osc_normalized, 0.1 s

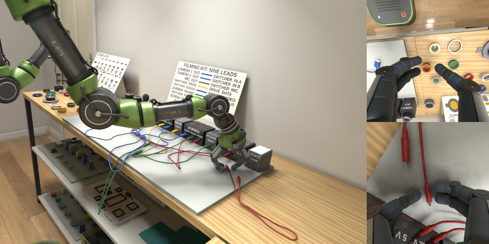R 580 -532 14, 0 0 -100, -74 67 0, 20, tips 0 -19 130, 12 18 131, -12 18 131. L 372 370 176, 0 0 -100, 18 98 1, 24, tips 0 21 146, 12 -19 147, -12 -20 147. Base. Camera -102 -966 447, 68 66 -33, 71 -70 7

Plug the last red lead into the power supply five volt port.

[-0.007, -0.001, -0.001, 0.000, 0.000, 0.000, 0.68, 0.000, 0.000, 0.000, 0.000, 0.000, 0.000, 0.000, 0.000, 0.000, 0.000, 0.000, 0.000, 0.000, 0.000, 0.000, 0.61, 0.000, 0.000, 0.000, 0.000, 0.000, 0.000, 0.000, 0.000, 0.000, 0.000, 0.000, 0.000]
